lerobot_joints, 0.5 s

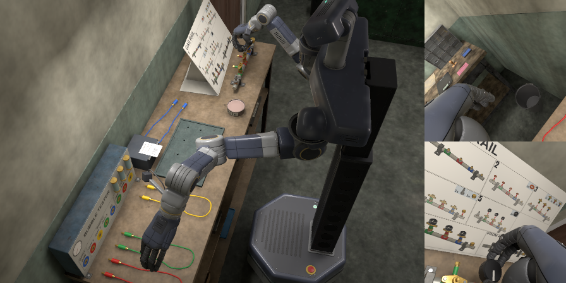R joints 86 42 -47 106 37 -93 4, 403 -497 171, 0 0 -100, 91 -41 0, 25, tips 14 26 124, 24 66 125, 4 66 125, -10 42 56, -22 42 51. L joints 15 85 50 74 -62 -90 -12, 451 609 341, 0 -1 -100, -41 -91 1, 96, tips 15 12 123, 21 -106 124, 4 -106 125, -13 -107 122, -28 -104 102. Torso joints 646. Base. Camera 166 1071 1428, 16 -61 -78, -98 -21 -3
{"right_j1.pos": 86.0, "right_j2.pos": 42.1, "right_j3.pos": -46.9, "right_j4.pos": 105.5, "right_j5.pos": 36.9, "right_j6.pos": -92.9, "right_j7.pos": 3.7, "right_grip.pos": 26, "right_thumb_x.pos": 14.3, "right_thumb_y.pos": 26.2, "right_thumb_z.pos": 123.8, "right_index_x.pos": 24.5, "right_index_y.pos": 65.9, "right_index_z.pos": 125.1, "right_middle_x.pos": 4.1, "right_middle_y.pos": 65.7, "right_middle_z.pos": 124.9, "right_ring_x.pos": -10.1, "right_ring_y.pos": 42.5, "right_ring_z.pos": 56.0, "right_little_x.pos": -21.8, "right_little_y.pos": 41.7, "right_little_z.pos": 51.3, "left_j1.pos": 15.5, "left_j2.pos": 85.0, "left_j3.pos": 50.1, "left_j4.pos": 73.9, "left_j5.pos": -61.9, "left_j6.pos": -90.4, "left_j7.pos": -12.4, "left_grip.pos": 100, "left_thumb_x.pos": 15.1, "left_thumb_y.pos": 12.0, "left_thumb_z.pos": 123.1, "left_index_x.pos": 21.1, "left_index_y.pos": -105.7, "left_index_z.pos": 124.2, "left_middle_x.pos": 4.0, "left_middle_y.pos": -106.2, "left_middle_z.pos": 125.3, "left_ring_x.pos": -12.5, "left_ring_y.pos": -106.9, "left_ring_z.pos": 121.5, "left_little_x.pos": -28.1, "left_little_y.pos": -104.4, "left_little_z.pos": 102.2, "t1.pos": 646.4, "forward.pos": 0.0, "left.pos": 0.0, "turn_left.pos": 0.0}

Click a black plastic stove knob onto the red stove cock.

{"right_j1.pos": 88.7, "right_j2.pos": 42.8, "right_j3.pos": -45.5, "right_j4.pos": 99.5, "right_j5.pos": 36.4, "right_j6.pos": -88.8, "right_j7.pos": 0.3, "right_grip.pos": 10, "right_thumb_x.pos": 19.1, "right_thumb_y.pos": 63.9, "right_thumb_z.pos": 107.2, "right_index_x.pos": 20.5, "right_index_y.pos": 45.3, "right_index_z.pos": 117.2, "right_middle_x.pos": 4.8, "right_middle_y.pos": 47.0, "right_middle_z.pos": 116.7, "right_ring_x.pos": -10.5, "right_ring_y.pos": 42.0, "right_ring_z.pos": 56.4, "right_little_x.pos": -21.1, "right_little_y.pos": 40.8, "right_little_z.pos": 52.1, "left_j1.pos": 15.4, "left_j2.pos": 85.0, "left_j3.pos": 50.1, "left_j4.pos": 73.9, "left_j5.pos": -61.9, "left_j6.pos": -90.4, "left_j7.pos": -12.4, "left_grip.pos": 100, "left_thumb_x.pos": 15.1, "left_thumb_y.pos": 12.0, "left_thumb_z.pos": 123.1, "left_index_x.pos": 21.1, "left_index_y.pos": -105.7, "left_index_z.pos": 124.2, "left_middle_x.pos": 4.0, "left_middle_y.pos": -106.2, "left_middle_z.pos": 125.3, "left_ring_x.pos": -12.5, "left_ring_y.pos": -106.9, "left_ring_z.pos": 121.5, "left_little_x.pos": -28.1, "left_little_y.pos": -104.4, "left_little_z.pos": 102.2, "t1.pos": 646.1, "forward.pos": -0.1, "left.pos": 0.0, "turn_left.pos": 0.0}
